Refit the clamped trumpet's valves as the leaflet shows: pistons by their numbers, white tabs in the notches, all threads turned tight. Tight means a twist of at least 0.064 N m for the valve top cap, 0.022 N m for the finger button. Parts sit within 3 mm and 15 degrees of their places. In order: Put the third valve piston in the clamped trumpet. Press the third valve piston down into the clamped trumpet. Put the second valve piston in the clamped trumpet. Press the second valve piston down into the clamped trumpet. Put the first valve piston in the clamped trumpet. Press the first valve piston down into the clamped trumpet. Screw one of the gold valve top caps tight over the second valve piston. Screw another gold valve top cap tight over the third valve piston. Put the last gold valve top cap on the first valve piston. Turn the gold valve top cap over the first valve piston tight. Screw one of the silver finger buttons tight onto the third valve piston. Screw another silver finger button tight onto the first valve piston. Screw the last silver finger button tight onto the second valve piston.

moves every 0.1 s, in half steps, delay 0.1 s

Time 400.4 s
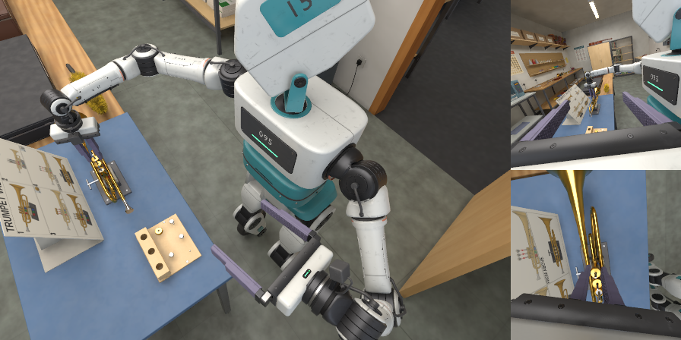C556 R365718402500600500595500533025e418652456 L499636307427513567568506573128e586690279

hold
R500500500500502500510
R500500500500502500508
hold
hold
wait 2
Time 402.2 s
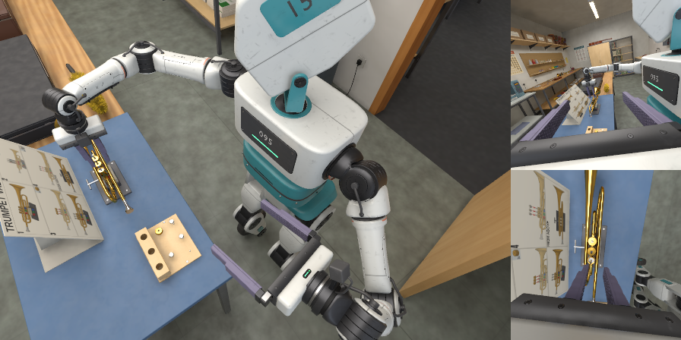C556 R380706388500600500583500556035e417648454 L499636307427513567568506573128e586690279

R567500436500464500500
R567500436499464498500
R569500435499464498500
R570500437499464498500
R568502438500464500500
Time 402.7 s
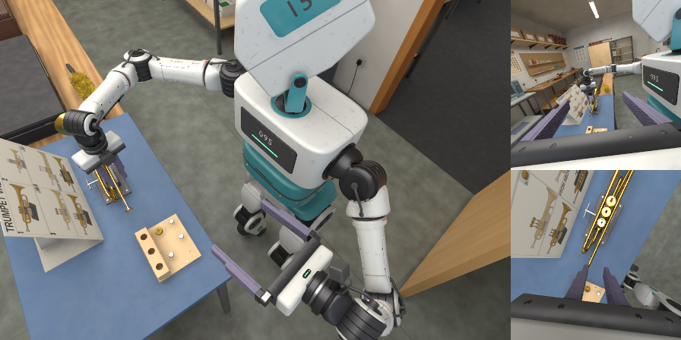C556 R400706371500600500558500581035e415649445 L498636307427513567568506573128e586690279

R566502438500464500500e493494444
R565502441499464498500
R556504447499464498500
R546512456500464500500
R541522460500468500500
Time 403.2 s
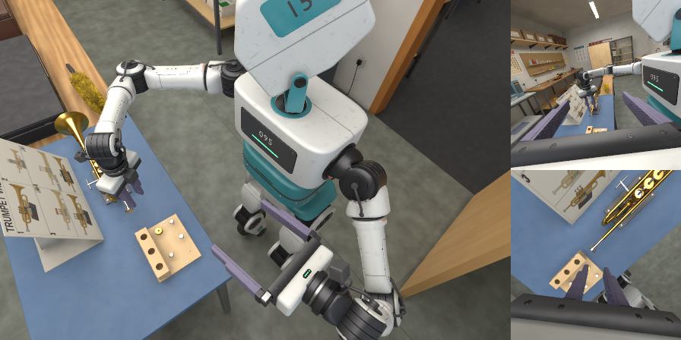C556 R417707355500600500526500597035e413649431 L499636307427513567568506573128e586690279

R539534462499474498500
R538558465499484498500
R533580468
R521590480
R510588491
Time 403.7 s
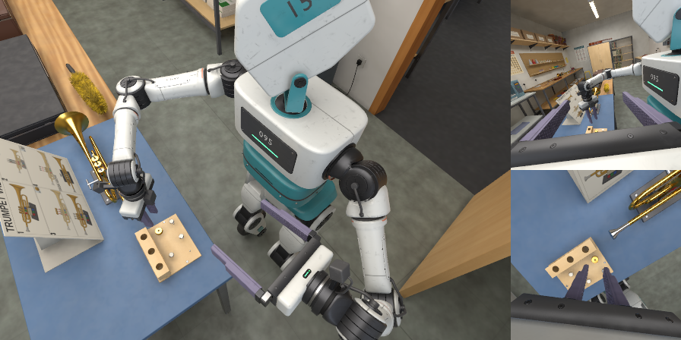C556 R427722346500600501510499600035e414655420 L499636307427513567568506573128e586690279

R501572498
R500552500
R500526500
hold
hold
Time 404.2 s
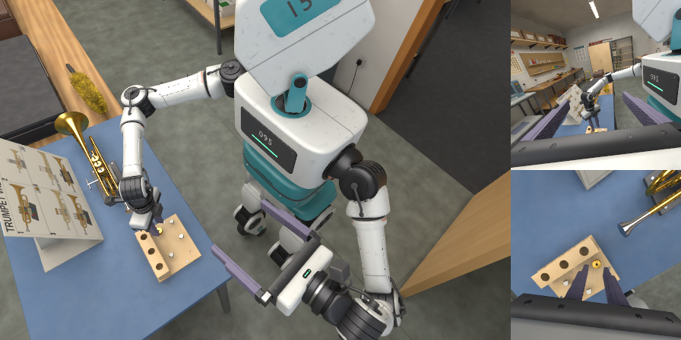C556 R428737345500600500510500600035e416663419 L499636307427513567568506573128e586690279

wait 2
R499518502
R499536502
R500538500
R500530500
R500518500
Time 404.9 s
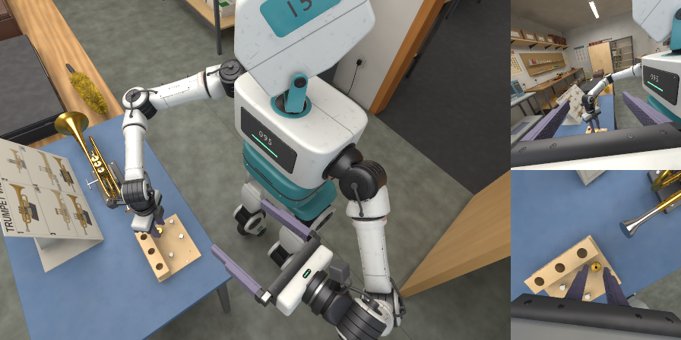C556 R428743345501600500510500600035e416666419 L498636307427513567568506573128e586690279

hold
hold
hold
R500500500500500500465
hold
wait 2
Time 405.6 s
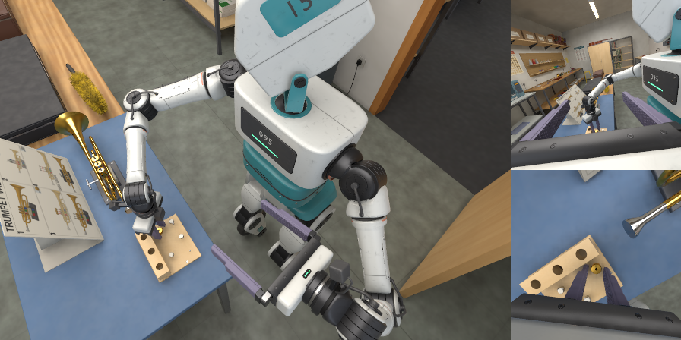C556 R428745345500600500510500600034e417667419 L499636307427513567568506573128e586690279

hold
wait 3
R500476500
R500450500
R500428500
R499414502
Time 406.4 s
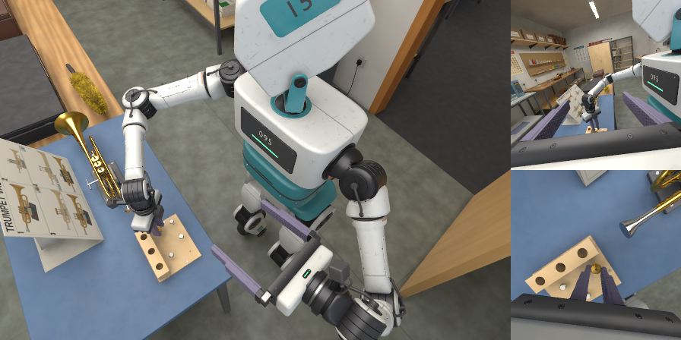C556 R428740345500600500510500600024e416664419 L498636307427513567568506573128e586690279

R492406508
R483406515500500500500
R470412525
R455424539502504499500
R442444551502510499500
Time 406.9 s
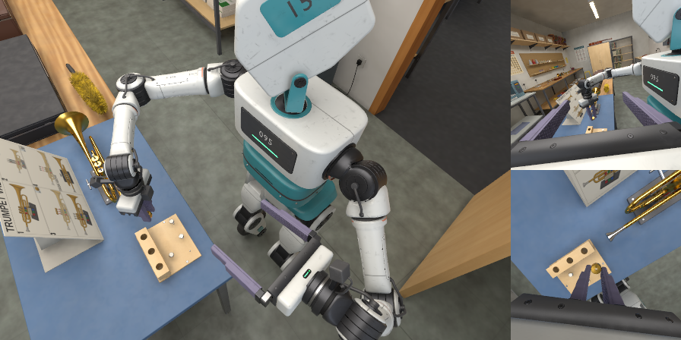C556 R424715349500600499510501600024e414653423 L499636307427513567568506573128e586690279

R431464558500514500500
R426482562500516500500
R422494565500514500500
R423500567501512502500
R423504567501512502500e507492548
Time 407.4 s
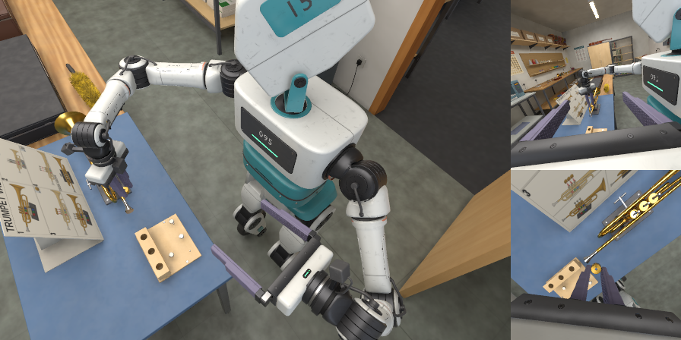C556 R404706365501600499522500598024e414649439 L499636307427513567568506573128e586690279

R422504565502512501500
R424502564500512500500
R428504561500512500500
R433504558501510502500
R450508543501508502500
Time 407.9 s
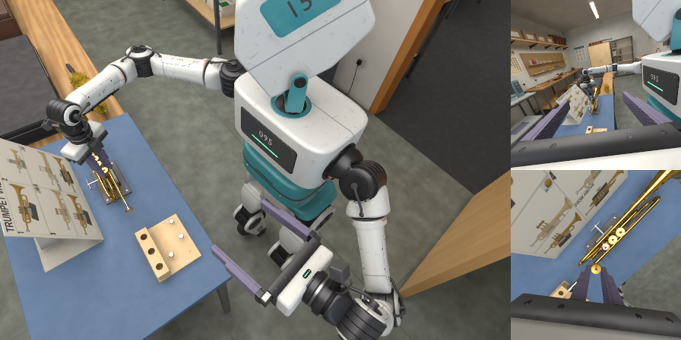C556 R383707383501600499533500594024e416649450 L499636307427513567568506573128e586690279

R468512527
R483510513502502501500
R495504504
hold
hold
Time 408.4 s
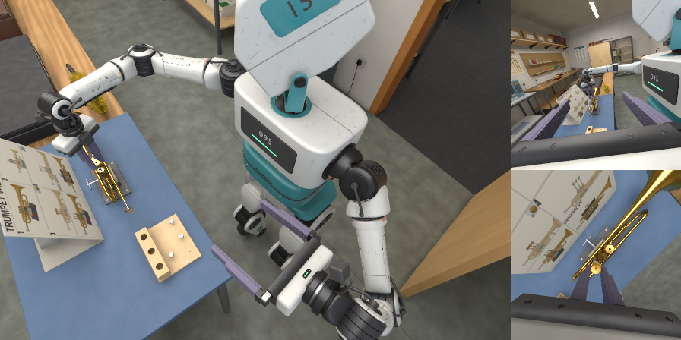C556 R375709390500600500537500593024e416649452 L498636307427513567568506573128e586690279

hold
R500508500
R502516499
R500518500
R500516500
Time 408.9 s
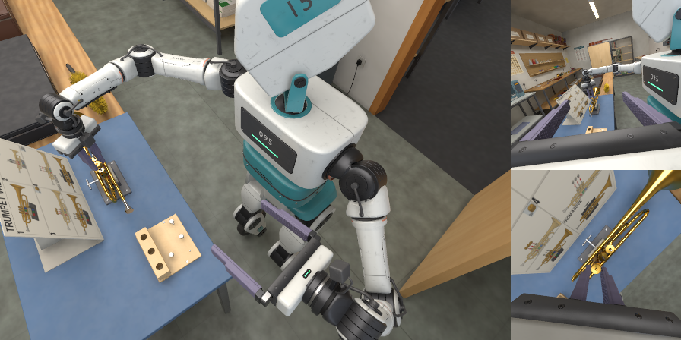C556 R375710390500600500537500593024e416650452 L499636307427513567568506573128e586690279

hold
hold
hold
R500510500
R500518500
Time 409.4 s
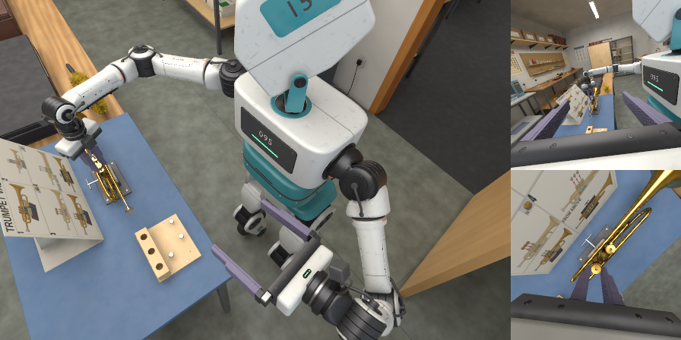C556 R375712390500600500537500593024e416650452 L499636307427513567568506573128e586690279

R500518500
R500514500
R500510500
R500508500
R500506500
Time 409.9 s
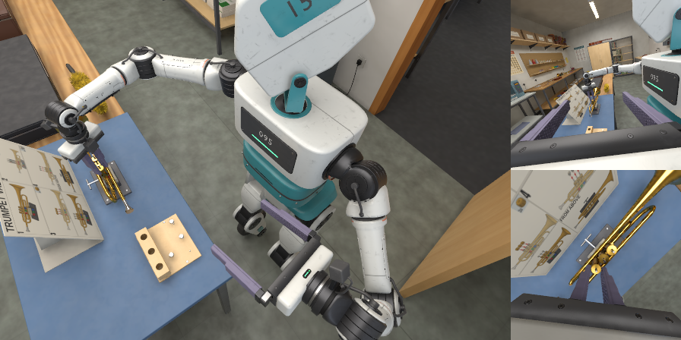C556 R375717390500600500537500593024e416652452 L499636307427513567568506573128e586690279

hold
hold
R498504501
R496502501
R498502499
R501502498
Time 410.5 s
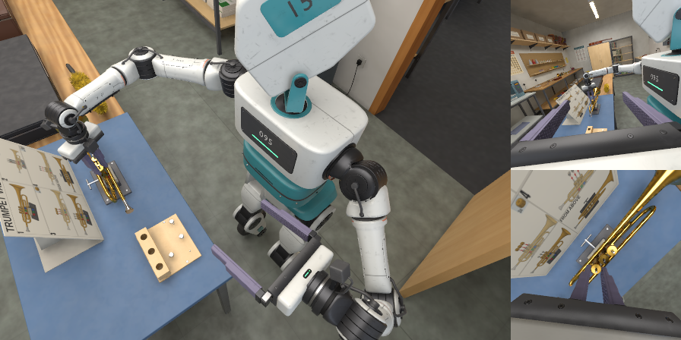C556 R375717390500600500537500593024e416652452 L499636307427513567568506573128e586690279

R503500497
R504500499498500501500
R502500501
R501500502
hold
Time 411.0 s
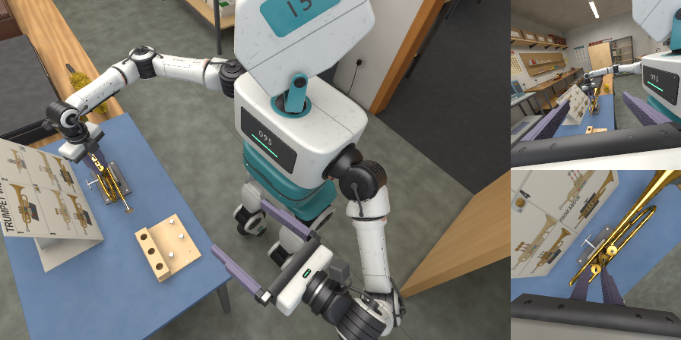C556 R375717390500600500537500593024e417652453 L498636307427513567568506573128e586690279

R498500499
R499500498
R502502499
hold
hold
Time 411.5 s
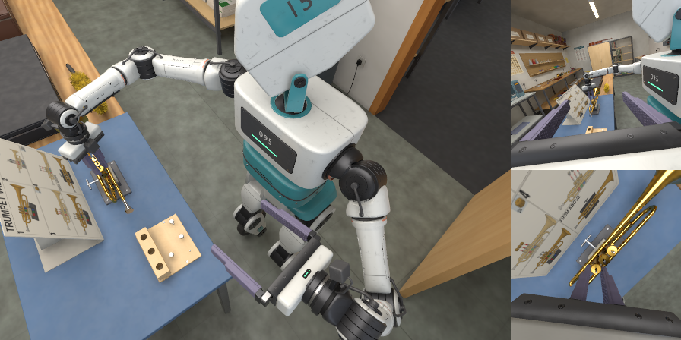C556 R375717390500600500537500593024e417652452 L498636307427513567568506573128e586690279

hold
R500504500
R500504500500504500500
R499502498500530500500
R499502498500558500500
R499502496500570500500
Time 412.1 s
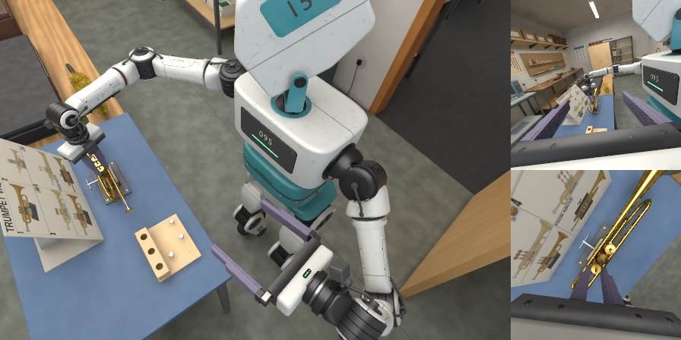C556 R375718389500600500552500586024e416652452 L499636307427513567568506573128e586690279

R499502498500568500500
R499502498500542500500
hold
hold
R502502499500500500510
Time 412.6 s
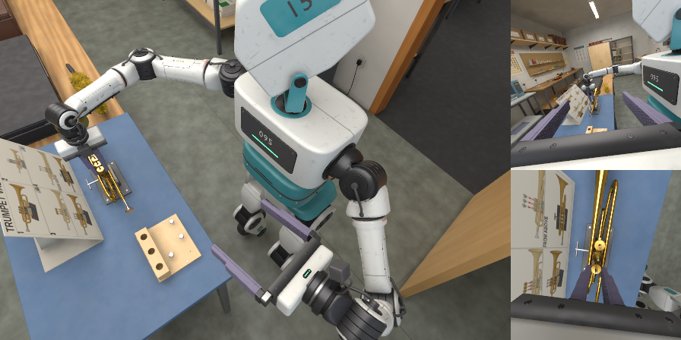C556 R374718389500600500581500559024e416652451 L499636307427513567568506573128e586690279

hold
R501502498
R503502487
R505504480e497494488
R510502491498498501492
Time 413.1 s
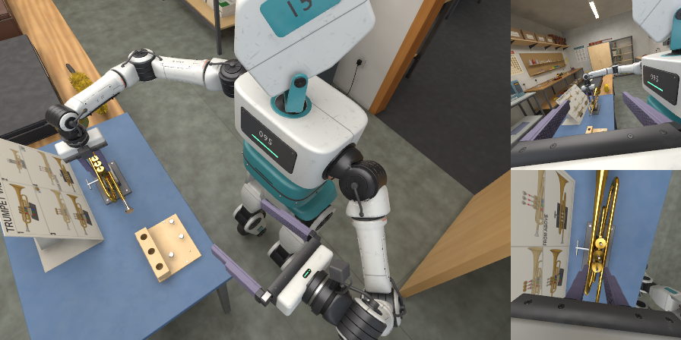C556 R375718387500600500581500559034e416653451 L499636307427513567568506573128e586690279

R511500509
R494500531500500500500
R474500540
R471500529
R481500499
